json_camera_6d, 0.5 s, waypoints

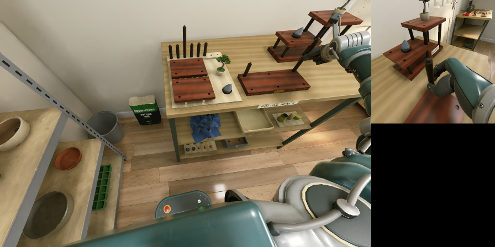R 575 -319 643, -23 -6 97, 91 -36 20, 12, tips 15 33 124, 24 59 126, 6 60 125, -10 42 56, -22 42 51. Base. Camera 1302, 0 -53 -85
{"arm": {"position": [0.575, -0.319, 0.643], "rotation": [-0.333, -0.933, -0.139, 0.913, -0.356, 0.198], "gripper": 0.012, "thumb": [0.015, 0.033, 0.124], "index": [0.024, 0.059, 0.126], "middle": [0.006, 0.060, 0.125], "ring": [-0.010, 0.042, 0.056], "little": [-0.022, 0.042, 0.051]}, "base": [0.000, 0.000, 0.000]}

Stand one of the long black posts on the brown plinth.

{"arm": {"position": [0.575, -0.317, 0.647], "rotation": [-0.333, -0.933, -0.138, 0.913, -0.355, 0.199], "gripper": 0.000, "thumb": [0.016, 0.033, 0.124], "index": [0.024, 0.059, 0.126], "middle": [0.006, 0.060, 0.125], "ring": [-0.010, 0.042, 0.056], "little": [-0.021, 0.041, 0.052]}, "base": [0.000, 0.000, 0.000]}
